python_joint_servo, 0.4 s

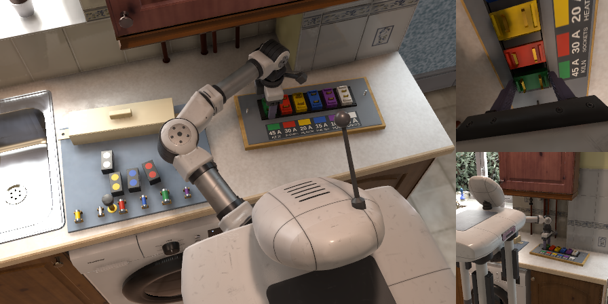R joints -29 105 91 94 75 88 33, 748 -170 47, 0 0 -100, -99 13 0, 66. Torso joints 616. Base. Camera -58 200 1252, 49 -14 -86, -30 -95 -1
arm.servo_j([-0.511, 1.825, 1.595, 1.641, 1.316, 1.529, 0.580])
arm.gripper.move(0.066)
torso.move(0.616)
base.move(0.000, 0.000, 0.000)

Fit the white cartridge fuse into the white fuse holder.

arm.servo_j([-0.511, 1.835, 1.582, 1.634, 1.304, 1.542, 0.584])
